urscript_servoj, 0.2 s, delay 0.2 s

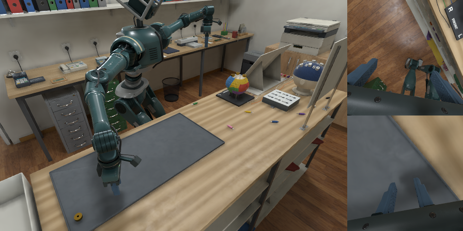R joints 70 85 -90 39 -76 76 -75, 272 -769 49, 0 -1 -100, 46 -89 1, 36. L joints 121 72 -96 114 -71 107 -125, 368 331 284, 0 0 -100, 19 -98 0, 110. Torso joints 362. Base. Camera 609 -1121 642, -27 79 -56, 95 31 -2
servoj([1.2281, 1.4899, -1.5731, 0.6781, -1.3236, 1.3324, -1.3143]) # right
rq_move(172) # right
servoj([2.1197, 1.2486, -1.6825, 1.9826, -1.2414, 1.8715, -2.1767]) # left
rq_move(0) # left
set_torso([0.362])
set_base([0.000, 0.000, 0.0000])

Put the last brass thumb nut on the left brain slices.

servoj([2.1194, 1.2483, -1.6829, 1.9817, -1.2419, 1.8713, -2.1774]) # left
set_base([-0.043, -0.062, 0.0017])
